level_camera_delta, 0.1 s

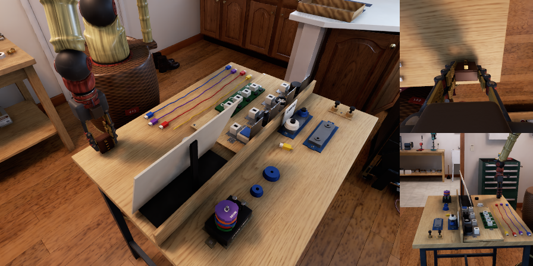R -328 573 577, 0 100 1, -68 0 -73, 47. Base. Camera 612, -1 68 73, 100 1 0

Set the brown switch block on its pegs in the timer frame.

R501490499500501500487 B500500500
